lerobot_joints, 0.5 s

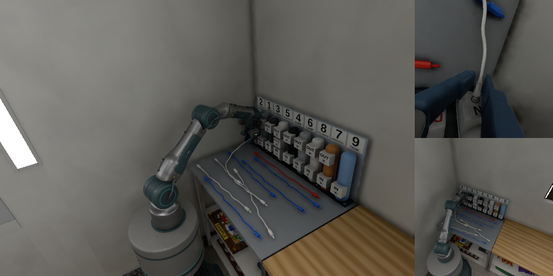R joints -16 46 69 29 58 3, 699 290 66, 5 43 -90, 1 90 44, 19. Torso joints 38. Base. Camera -53 -887 867, 33 82 -48, 89 -43 -13
{"j1.pos": -15.5, "j2.pos": 46.4, "j3.pos": 68.8, "j4.pos": 28.6, "j5.pos": 57.6, "j6.pos": 2.9, "grip.pos": 21, "t1.pos": 37.9, "forward.pos": 0.0, "left.pos": 0.0, "turn_left.pos": 0.0}

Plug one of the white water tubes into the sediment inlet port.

{"j1.pos": -15.6, "j2.pos": 45.7, "j3.pos": 69.8, "j4.pos": 28.6, "j5.pos": 56.8, "j6.pos": 2.7, "grip.pos": 21, "t1.pos": 37.9, "forward.pos": 0.1, "left.pos": 0.0, "turn_left.pos": 0.0}
